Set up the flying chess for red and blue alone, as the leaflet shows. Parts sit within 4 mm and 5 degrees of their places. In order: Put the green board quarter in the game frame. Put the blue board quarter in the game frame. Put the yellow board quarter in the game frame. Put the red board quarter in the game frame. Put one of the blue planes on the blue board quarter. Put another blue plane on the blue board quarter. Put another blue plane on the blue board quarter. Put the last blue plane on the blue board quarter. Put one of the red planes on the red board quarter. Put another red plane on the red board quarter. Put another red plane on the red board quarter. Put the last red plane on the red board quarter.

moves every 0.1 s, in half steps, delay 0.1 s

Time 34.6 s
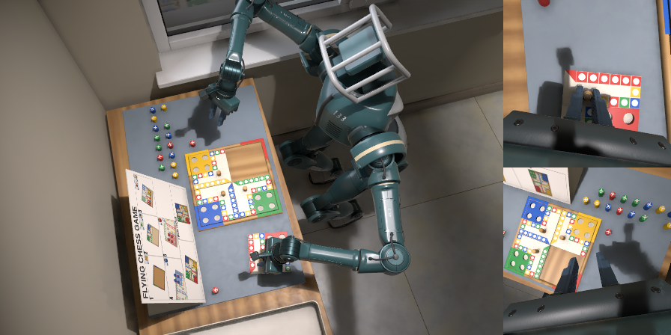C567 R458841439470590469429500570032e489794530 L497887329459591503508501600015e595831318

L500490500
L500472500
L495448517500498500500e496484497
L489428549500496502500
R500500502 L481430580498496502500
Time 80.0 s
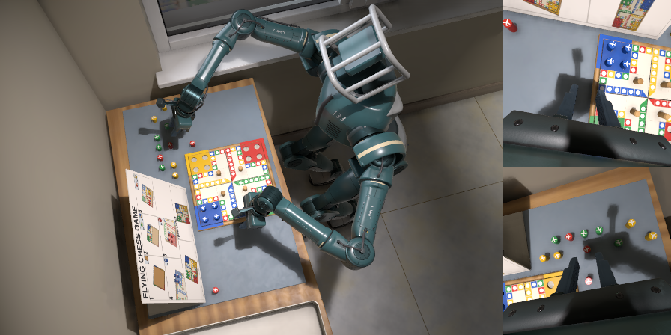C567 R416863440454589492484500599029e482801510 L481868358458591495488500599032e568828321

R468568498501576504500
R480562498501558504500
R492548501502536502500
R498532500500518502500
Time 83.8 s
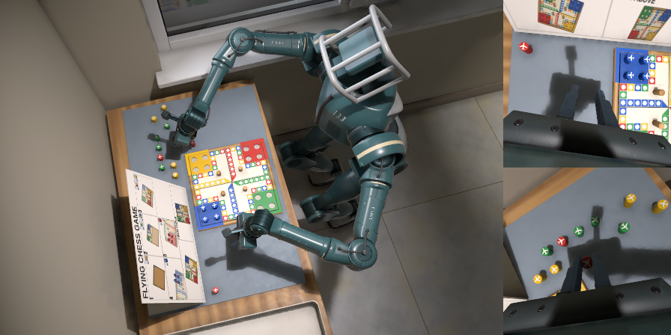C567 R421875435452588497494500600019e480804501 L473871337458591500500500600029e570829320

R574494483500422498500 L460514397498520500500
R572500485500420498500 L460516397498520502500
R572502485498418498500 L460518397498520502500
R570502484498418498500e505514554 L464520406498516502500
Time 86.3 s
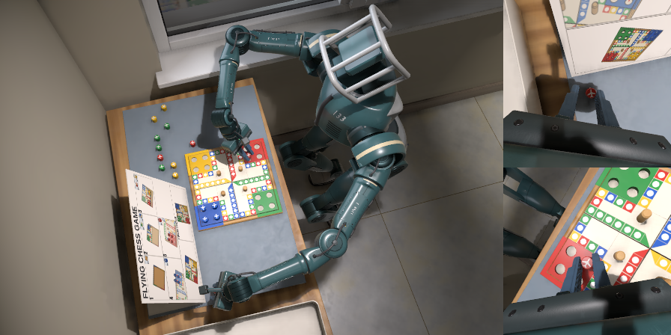C567 R487881423540587473445500416019e478823512 L459881303459590510523500597029e550833329

R500518500 L500522512
R500514500 L499526508500500498500
R500508500 L500526502
R500504500 L500520500
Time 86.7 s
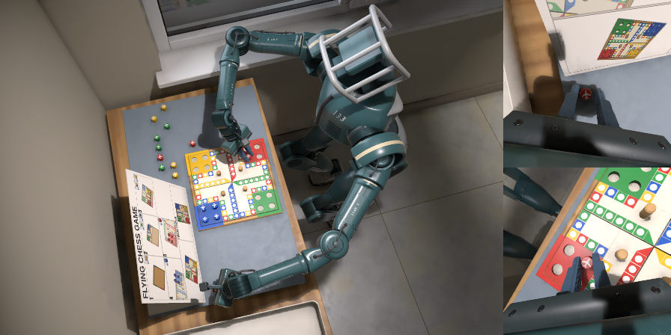C567 R487885423540587472445499417019e478825512 L459886305459591510522500597029e551836329

L500510500
L500504500
L500502500
hold
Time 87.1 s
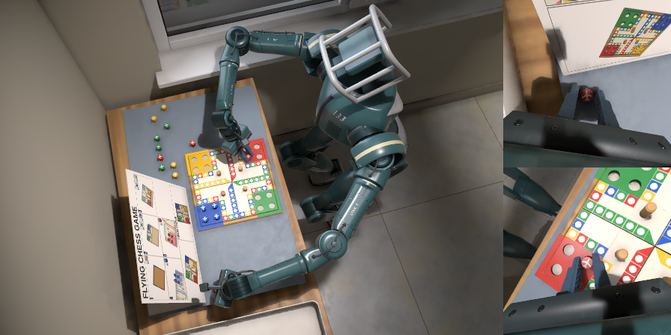C567 R487885423540587472444499417019e478825512 L459889305459591510522500597029e551836329

hold
R500502500500500500511 L500500500500500500471
hold
hold
hold
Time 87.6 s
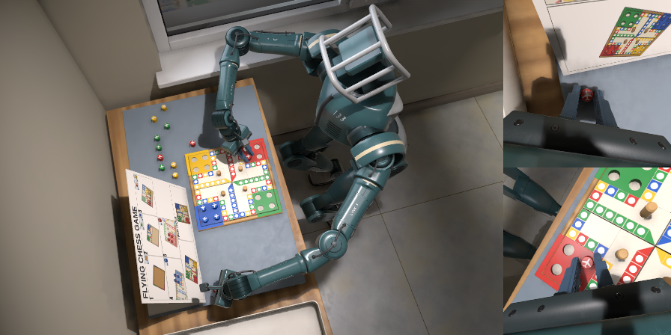C567 R487885423540587472444499417030e478825512 L459889305459591510522500597020e551836329

hold
hold
R500488500 L500490500
R500470500 L500472502
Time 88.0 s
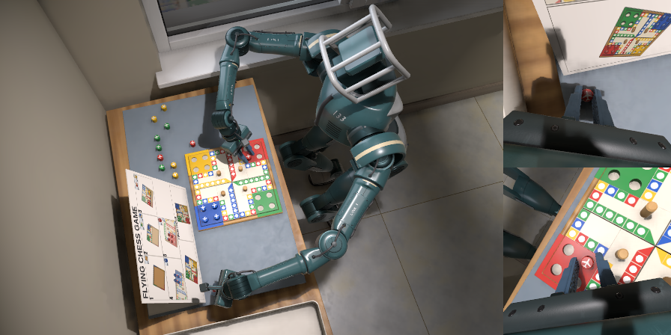C567 R487884423540587472445499417030e478825512 L459888305459591510522500597019e551836329

R493442503500508500500e503468515 L501448514500492500500
R482412511500518500500e508448526 L506424536500482500500
R459398523502528502500 L513424565500474500500
R434404539502534502500 L517446597502468500500
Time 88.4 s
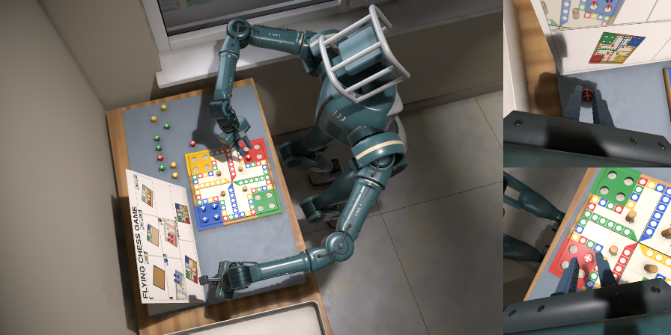C567 R482867426536588468434499425030e479815517 L460874313458591504510501599019e557830325

R413424551502538500500 L520474613502464498500
R400444559502542500500 L519490619502460498500e513486494
R393458562502542500500 L519500621502458498500e491484503
R391464564502542500500 L520502624502458498500e476490510
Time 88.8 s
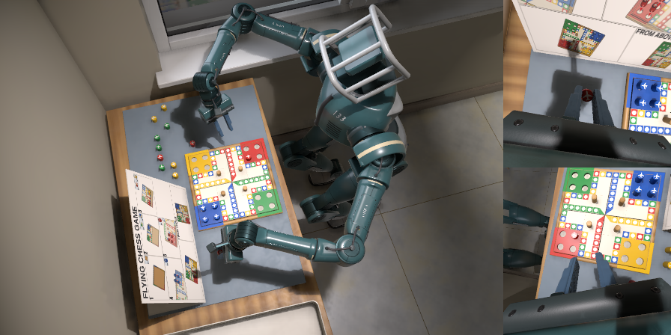C567 R464854437526588460416499445030e482811526 L464870335458591492484501599019e561828323

R391464564502542500500 L521504620502456498500
R391464566502540500500 L521502618502454498500
R400468559502532502500 L519502617502452498500
R413470551502526502500 L521502620502450498500
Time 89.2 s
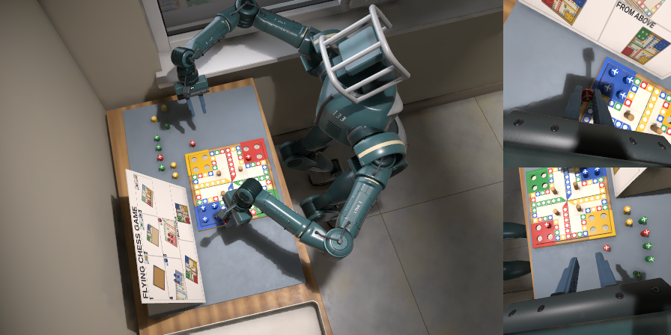C567 R437845453512589455403500475030e484809530 L470870365464591478448500585019e549826330

R434478537502518500500 L521502620500452498500
R457486525502510500500e497498485 L521500622500452498500e415490576
R477494512e501490492 L521500620502452498500e423466588
R491498503502502502500e502490498 L523500622502454500500e429440599
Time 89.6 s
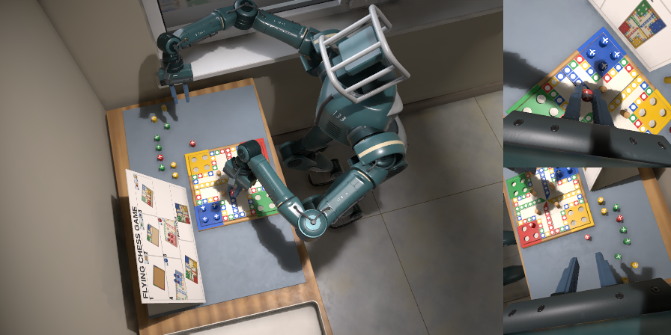C567 R427842459508589455401501484030e483807527 L475870391475591467421500561019e531823346

L523500622500454500500e438428609
R502500500500500500500 L521500622502456498500e448436617
L521506622502460498500e458460620
R500500500 L521514620502462500500e468474620
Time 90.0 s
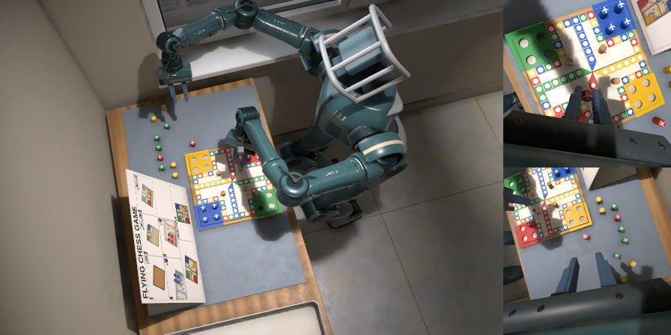C567 R427842459507589455401500485030e483807527 L480870418487591460405501532019e519810372

L518528605502468500500e477494608
L514546578500476500500
L508552544500484500500
L503540519502490500500
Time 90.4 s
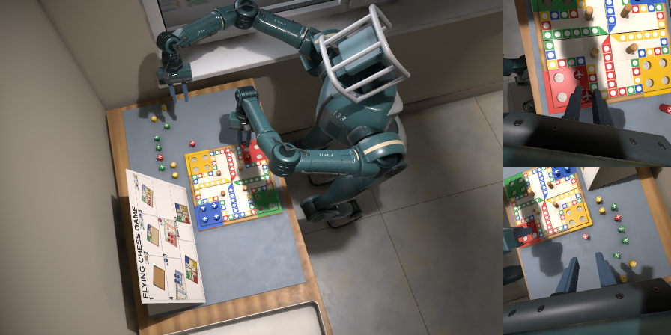C567 R427842459507589455401500485030e483807527 L483878435494590457401501514019e516811388

L501524506
L500510500
hold
hold
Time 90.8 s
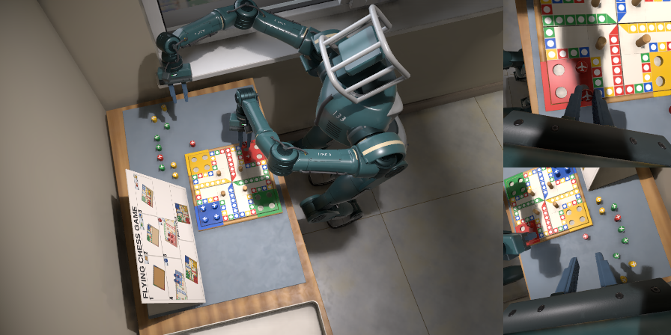C567 R427842459507589455401500485030e483807527 L484882436495591458401500511019e515814391

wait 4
L503500496
L503502492498502500500
L503506492498504500500
L505510493498504500500
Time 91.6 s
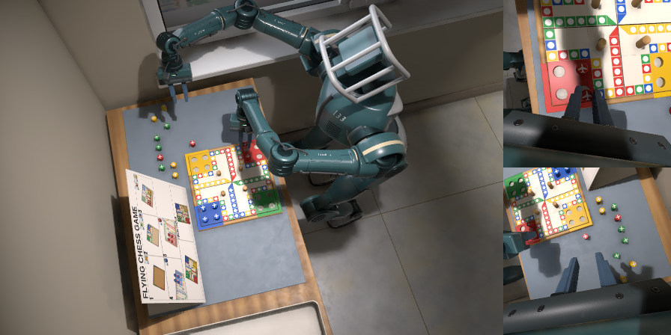C567 R427842459507589455401500485030e483807527 L484882435495590458401500513019e515814390

L505514497
L502514500
L500512500
L500508500
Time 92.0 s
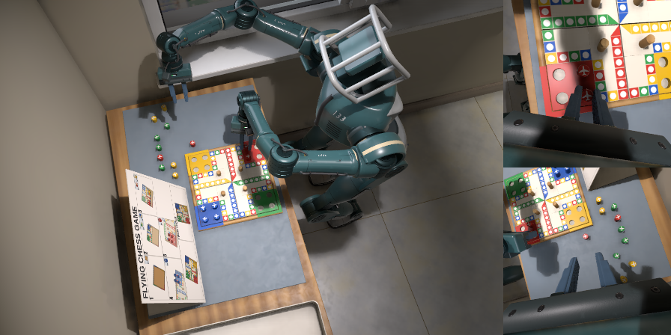C567 R427842459507589455401500485030e483807527 L485885435494590457401500514019e515816390

hold
L500502500500502500500
hold
hold
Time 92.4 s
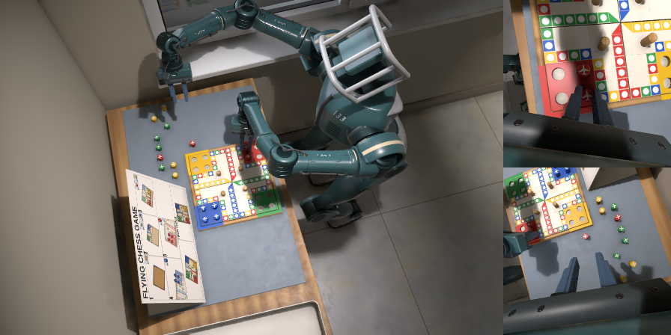C567 R427842459507589455401500485030e483807527 L485886435494590457401500514019e515816390

L500502500500500500511
hold
L500500500
hold
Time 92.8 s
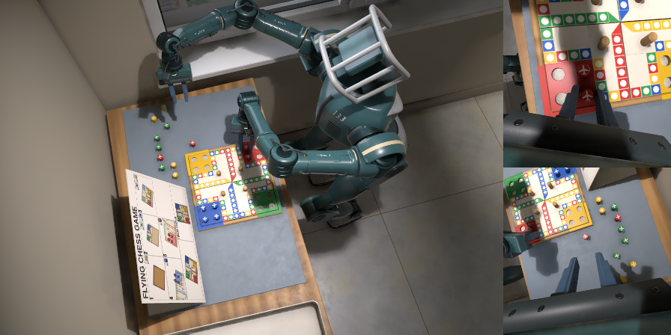C567 R427842459507589455401500485030e483807527 L485886435494590457401500515030e515816390

R495504493500504500500 L500490500
R489512484498512500500 L500474500500502500500
R477524467498528500500 L504452491500516500500
R465536449496546501500 L514428478502538500500
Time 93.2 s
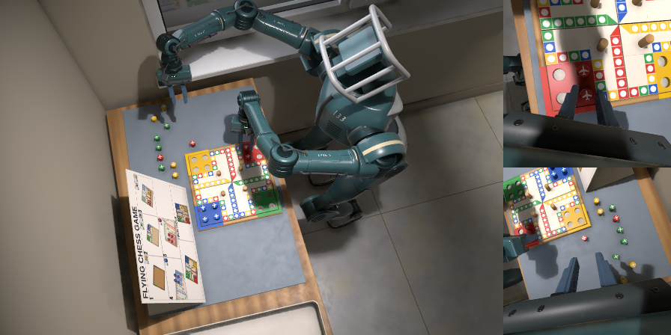C567 R425843457504589454400500492030e483808525 L485882434493590457401500517030e515812388

R458542438496560501500 L525424462502556498500
R454542439495570503500 L536438446502566498500
R456542441493574503500 L542454434502572498500
R457540444493574505500e494486456 L545466431502574498500
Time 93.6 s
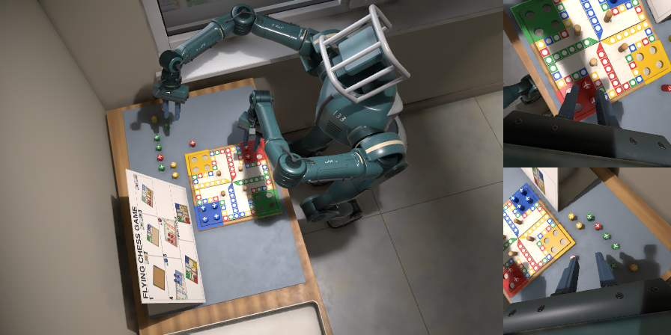C567 R417851445485588454405500532030e481809521 L490868426479591464414500552030e520803374

R457542445495574505500 L545476429502574498500
R459544448495574507500 L547482431503574496500
R460552452497574508500 L550482428501574496500
R463558457499572508500 L550480426500572498500
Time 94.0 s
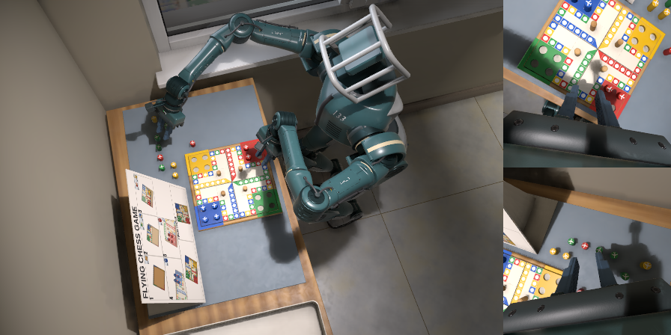C567 R407863432457585469442500581030e480807503 L501862409464592486463500593030e542803340

R472562464499564508500 L547482429500564498500
R480562474499552508500 L542484436500552498500
R488552488499536506500e502542445 L533488451500536498500
R495538495500520502500 L522492467498522498500
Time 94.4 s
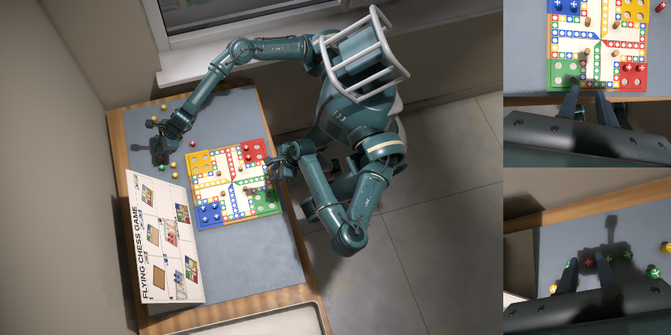C567 R402875425445583488478500598030e480811487 L510858395462593502503500600030e562808325

R498522502 L511494484498512498500
R500508500500502502500 L503498492
R500502500 L500500498500500500500
hold
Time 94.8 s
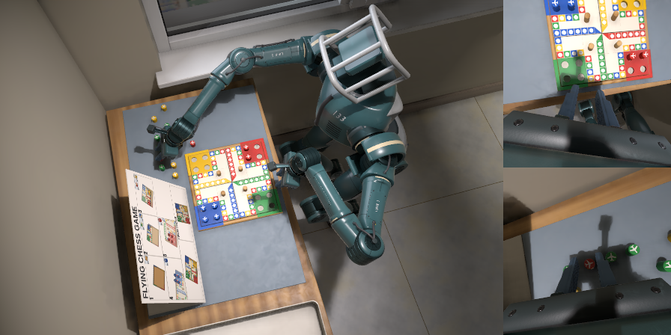C567 R401880424443582493488500599030e480816484 L513857390464593505514500599030e571811322

hold
R500508502500500498500
R500518502
R500526500
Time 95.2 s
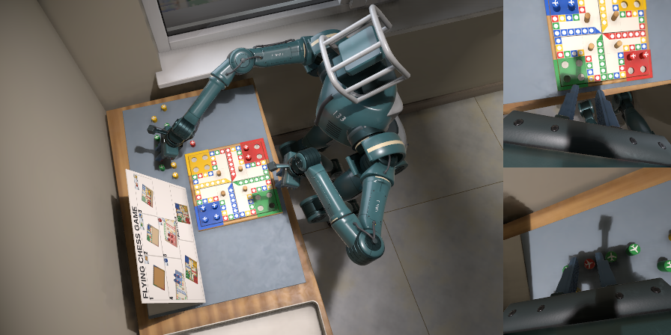C567 R401882425443582493488500599030e480816483 L513857390463593505514500599030e571811322

R500528500
R500522500498500500500
R500514500
hold
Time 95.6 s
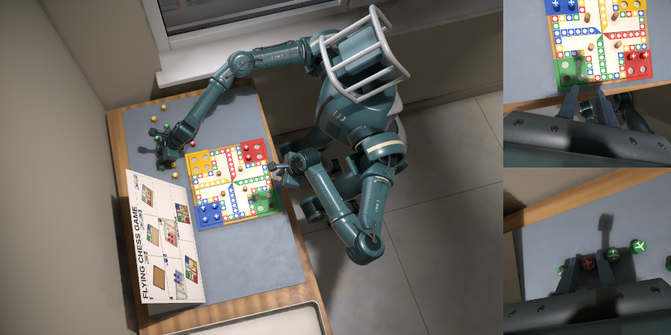C567 R401887424444582492488501599030e480820483 L513857390464593505514500599030e571811322

hold
hold
R500500500500500500470
hold
hold
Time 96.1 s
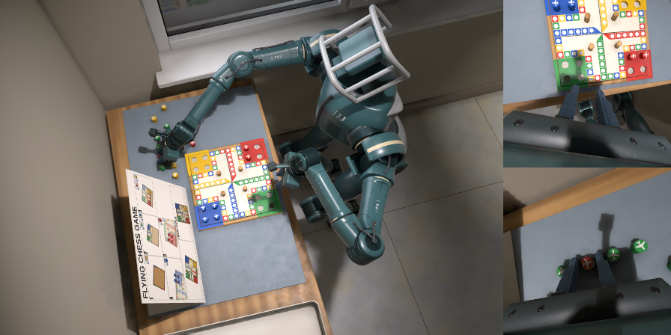C567 R401887424444582492488501599020e480820483 L513857390464593505514500599030e571811322

hold
hold
hold
R500492500500498500500
R502476500500496500500
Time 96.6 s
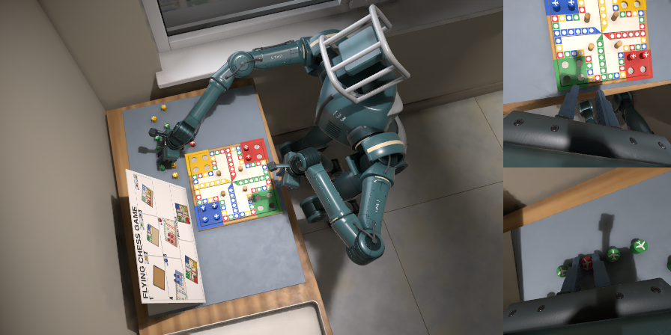C567 R401887424444582492487501599019e480820483 L513857390464593505514500599030e571811322

R514456501500482500500
R537442499500460498500
R559444499500442498500
R580462498500430498500
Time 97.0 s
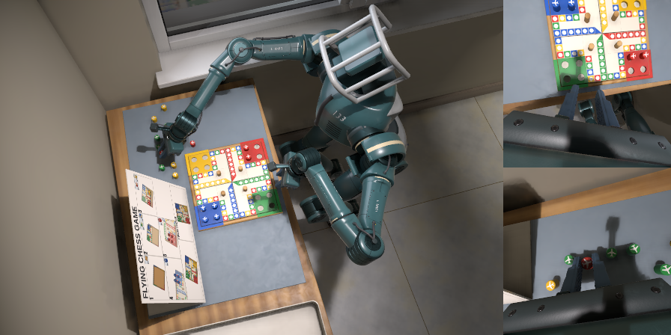C567 R409875424448582477461501592019e479810496 L513857390463593505514500599030e571811322

R588482498500426498500
R590492498500422498500
R588498498498420498500
R584502499498420498500
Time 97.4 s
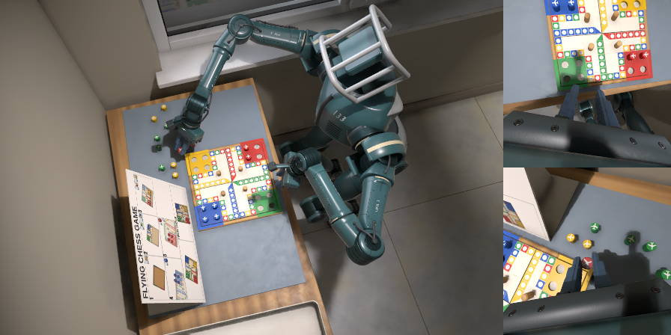C567 R428872424469582453417500556019e480811515 L513857390464593505514500599030e571811322

R582502498500420498500
R584502499500420498500
R581502500498420498500e499530514
R581502500498418498500
